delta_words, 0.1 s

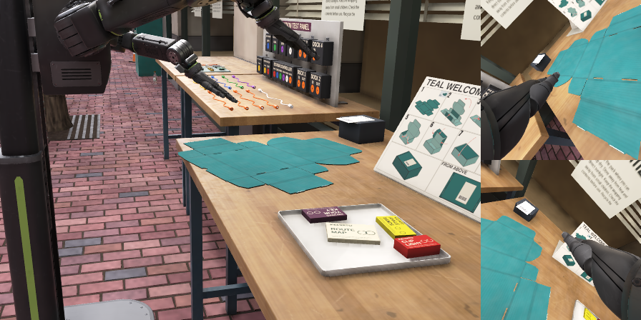R 119 134 1344, 0 100 0, 97 0 26, 25, tips 47 87 62, 22 121 81, 3 128 86, -15 122 82, -33 101 74. L -100 312 1672, 1 100 -3, -100 1 1, 25, tips 47 -87 63, 22 -121 81, 3 -129 86, -15 -122 82, -33 -104 71. Base. Camera 1236, 0 29 96, 100 -1 0

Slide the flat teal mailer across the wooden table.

R right 0 tipaway 0 open 1t500500501i500499501m500500500r500500499l500501498 L left 9 down 24 away 11 tipaway 1 open 1t500500500i500501501m500500500r500501500l500501501 B500500500
